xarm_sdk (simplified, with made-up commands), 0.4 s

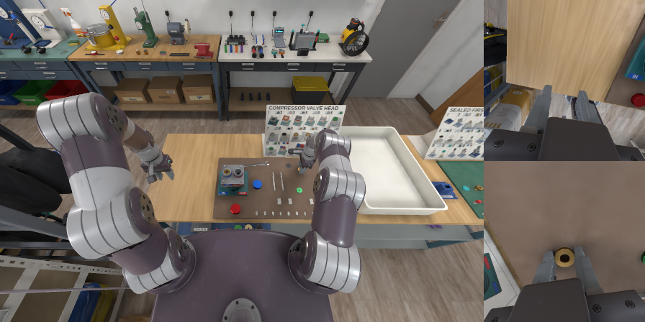R 546 -331 25, -1 1 -100, -100 4 1, 30. L 388 319 216, 2 0 -100, 4 -100 0, 37. Base. Head 0 55. Camera 16 0 861, 57 0 -82, 0 -100 0
right.set_servo_cartesian([546.3, -330.8, 25.0, 179.7, 0.3, -92.3])
right.set_gripper_position(269)
left.set_servo_cartesian([387.7, 318.8, 216.3, 179.9, -0.9, 2.3])
left.set_gripper_position(338)
base.move(0.0, 0.0, 0.0)
head.move(0.1, 55.0)

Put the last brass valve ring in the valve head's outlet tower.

right.set_servo_cartesian([540.4, -307.5, 45.4, 179.7, 0.3, -90.3])
right.set_gripper_position(244)
left.set_servo_cartesian([387.8, 318.5, 216.4, 179.8, -0.9, 2.3])
head.move(0.0, 55.0)
